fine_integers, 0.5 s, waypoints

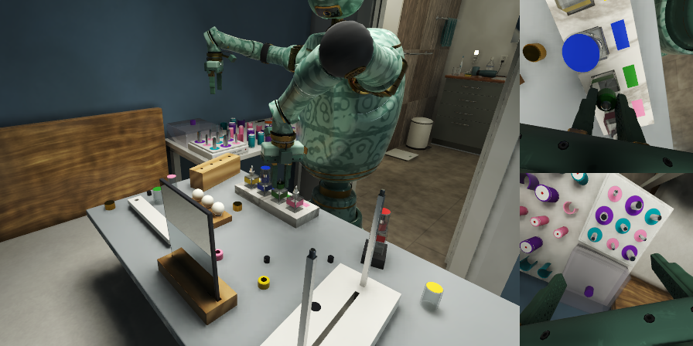R 377 -465 1056, -1 0 -100, 42 91 0, 110. L 318 194 887, 1 0 -100, -99 11 -1, 24. Base. Camera 630 938 1275, -29 -87 -41, -95 31 2
37678,-46491,105562,-6744,-30576,-28,11000,31779,19419,88729,-20927,23406,-88,2377,0,0,0

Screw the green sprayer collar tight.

37669,-46545,105547,-6749,-30579,-28,11000,31838,19319,88781,-20917,23386,-150,3577,15,-30,1
